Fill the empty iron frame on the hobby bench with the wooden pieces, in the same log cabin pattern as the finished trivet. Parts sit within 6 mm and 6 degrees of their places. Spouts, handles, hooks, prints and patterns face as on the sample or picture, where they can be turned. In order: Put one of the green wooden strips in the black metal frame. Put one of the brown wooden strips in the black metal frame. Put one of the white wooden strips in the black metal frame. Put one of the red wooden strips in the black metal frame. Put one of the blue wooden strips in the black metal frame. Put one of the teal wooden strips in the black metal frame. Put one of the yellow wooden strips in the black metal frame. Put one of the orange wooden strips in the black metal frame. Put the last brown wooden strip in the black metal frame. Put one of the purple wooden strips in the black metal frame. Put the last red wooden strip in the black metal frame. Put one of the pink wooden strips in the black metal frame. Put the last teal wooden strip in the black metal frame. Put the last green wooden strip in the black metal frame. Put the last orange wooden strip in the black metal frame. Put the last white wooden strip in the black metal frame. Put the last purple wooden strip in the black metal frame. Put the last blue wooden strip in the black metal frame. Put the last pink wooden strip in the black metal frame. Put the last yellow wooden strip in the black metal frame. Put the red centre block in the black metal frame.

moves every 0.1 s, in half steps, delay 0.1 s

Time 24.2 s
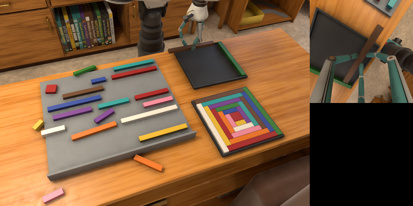C551 R552679477499600500469500595028t500483700i519512700m480511699e483586426

R549530538e562520513
Re525520503
R507508508499500497500
hold
hold
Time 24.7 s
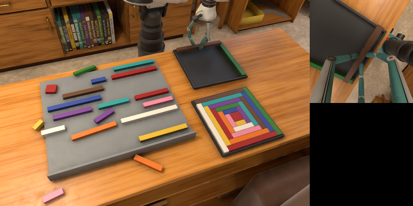C551 R558683481499600500470500595028t500483700i519512700m480511699e491589428

hold
R501508503499498502500
R501516503498496504500
R503520503
R504516502
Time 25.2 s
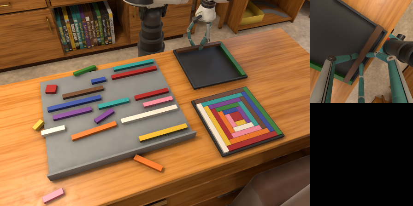C551 R558686481498600499468500595028t500483700i519512700m480511699e493590428

R507510503
R509504504
R508504506
R506506505
R503508503
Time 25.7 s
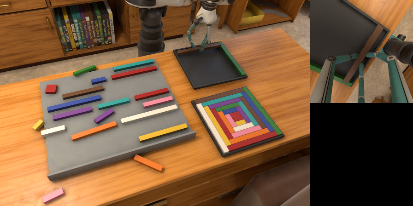C551 R559688481498600499468500595028t500483700i520512700m481511699e494591428

R501508503
R499508502
R499506502
R499504502
hold
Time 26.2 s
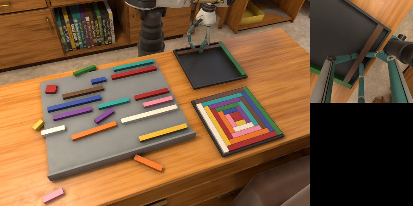C551 R559689481498600499468500595028t500483700i519511700m481511699e494592428

hold
Rt500505499i500500499m500500501
Rt500502500i500500499m500500501
Rt500499500i501500500m500500499
Rt500498500m499499499
Rt500498499i502500500m498500499
Rt500498499i503501500m497501500
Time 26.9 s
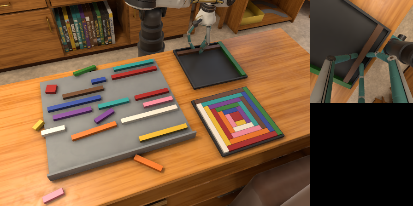C551 R559689481498600499468500595033t500480700i521513700m479512699e494592428

Rt500498500m497501500
Rt500497500i501500500m499500500
R501498503502500501500t500497500i498498500
R503496499510500502500m502499501
R503494497520502505500m503499501
R503492493530502507500
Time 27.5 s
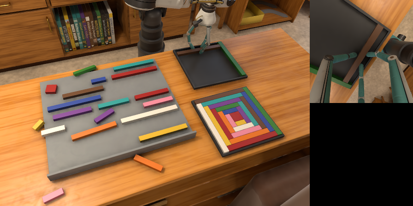C551 R559689481497600504469495595035t500476700i521512700m479512700e493594427

R502490490537502510500
R504490491541502510500t500501500
R503492495540502510500
R499494506528502506500
R496496518
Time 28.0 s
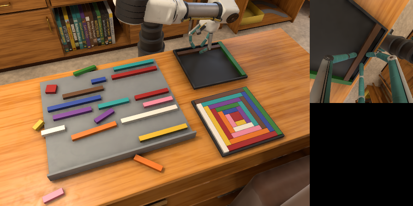C551 R559687481491596528471470591033t500477700i520512700m480512700e485605424

R494498528505500503500
R494498528
R495500524
R496500518
hold
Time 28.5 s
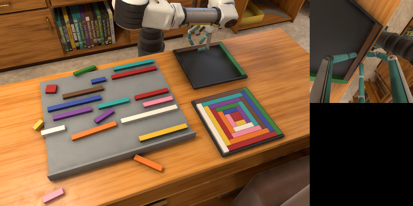C551 R557687486490594532472466590033t500477700i520512700m480512700e486606424

hold
hold
R503498499t500499499i501501500m498501500
R503494495t500497499i502502500m497501500
R499472488t500497499m497501500
R492452479498500499500
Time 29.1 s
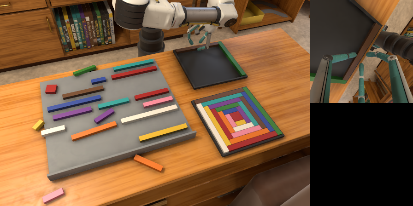C551 R557687486490594532472466590038t500474699i522513700m478513700e486606424

R473446450495500497500
R452456418492500498500t500501501
R438472392490500498500e398468486
R431484382490498498500
R429490381488498497500
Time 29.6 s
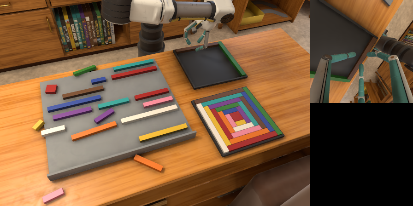C551 R548678468492596527471471591040t500474700i522514700m477513700e470599422

R429494381488498497500
R430496380486498498500
R430496380486498498500
R430496380486498498500
R429498381486500496500
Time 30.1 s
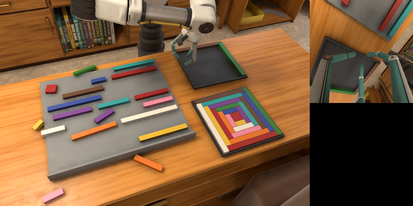C551 R535678445494598520469479593040t500474700i522514700m477513700e449597422

R430498380486500496500
R429498381486498496500
R429498381486498498500e433494517
R430498380486498498500
R430498380486500498500
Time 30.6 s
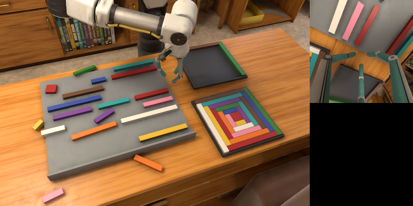C551 R520678418497599511468489594040t500474700i522514700m477513700e434597425

R430500380486498496500
R429506381488498497500
R432512385488498497500
R445526409490500498500
R461534436492500498500
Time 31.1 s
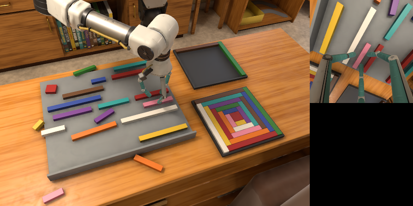C551 R504680391500600502467498594040t500474700i522514700m477513700e425599428

R480530467
hold
hold
hold
hold
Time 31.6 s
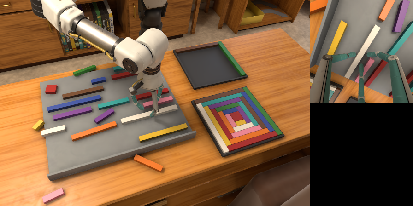C551 R502684386500600500467500594040t500474700i522514700m477513700e424601428

hold
hold
R502494501
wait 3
R502512505
R502526505
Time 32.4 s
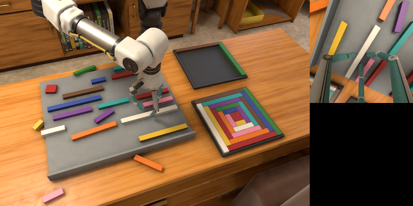C551 R502684386500600500467500594040t500474700i522514700m477513700e424601428

R500530504
R501522503
R501512503
R501504503
hold
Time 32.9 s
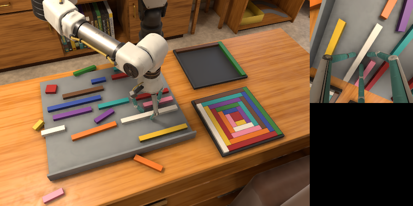C551 R502689386500600500467500594040t500474700i522514700m477513700e424603428

hold
Rt500504501i497498500m504498500
hold
Rt500505501
Rt500506500
Rt500507499
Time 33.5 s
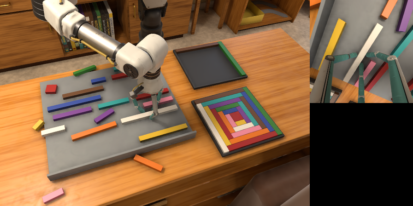C551 R502689386500600500467500594031t500479701i519512700m481511700e424603428

Rt500508498
Rt500509497i500498499m500499499
Rt500509498i500497499m500497499
Ri499495498m500495498
Rt500508498i499493499m500493499
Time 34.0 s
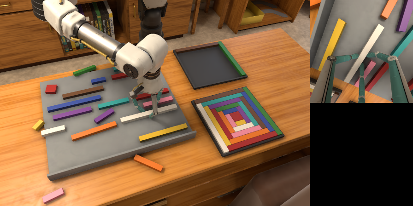C551 R502689386500600500467500594029t500484700i520513700m481513699e424603428

Rt500509497i499492499m500492499
Ri498492499m501492500
hold
hold
R504472506500494500500
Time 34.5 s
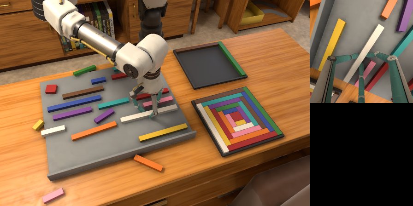C551 R502689386500600500467500594028t500484701i519512699m481511700e424603428

R509448513500488500500
R523438535500476500500e501470503
R539446558500464500500
R551462572499456502500
R553476575499452502500
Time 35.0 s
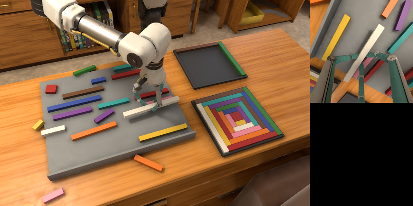C551 R506680392500600500453500588028t500484701i519512699m480511700e425598428

R551484574500452500500
R550490574502452501500
R549492571502452501500
R549494571500450500500
R549496571501450498500
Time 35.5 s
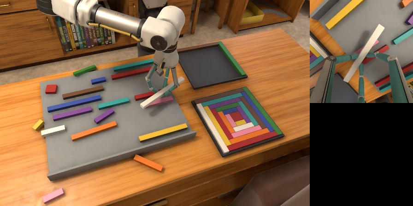C551 R516678407499600500426500567028t500484701i519512699m480511700e431597426

R548498568501452498500
R548498568500452500500
R548498568500452500500e537494491
R548498568500450500500
R548498568500450500500
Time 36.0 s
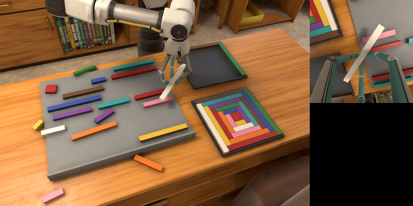C551 R527678422500600500406500533028t500484701i519512699m480511700e439596424

R547498570500452500500
R549498571500452500500
R551500572500452500500
R552502574500452500500
R554506578500452500500
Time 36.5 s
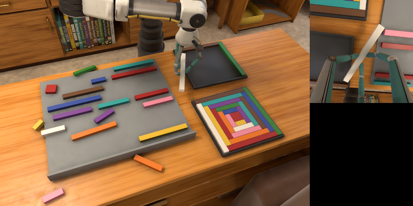C551 R536678435500600499400500502028t500484701i519512699m480511700e451596422

R553510580501452498500
R548522568501460498500
R537530553501468498500
R522526532
R509514518500490500500
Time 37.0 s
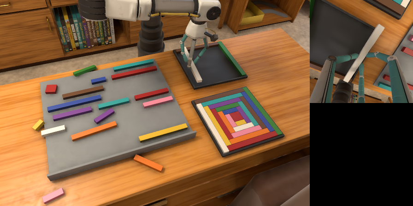C551 R546682448500600500404500472028t500484701i519512699m480511700e463599421

hold
hold
hold
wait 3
R500498500
hold
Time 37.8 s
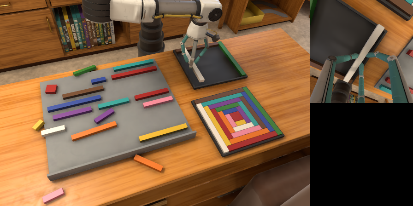C551 R547683450500600500405500470028t500484701i519512699m480511700e463600421

hold
hold
hold
R502508501502498501500
R503518499e504510500
R502522501504498502500e503510499
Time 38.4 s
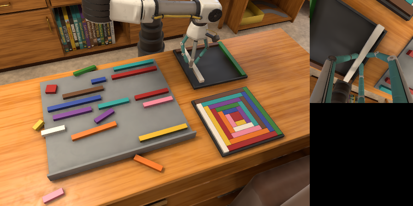C551 R546685449500600501405500469028t500484701i519512699m480511700e463600421

R503516503
R500508509
R499504511
R498504510
R499506506
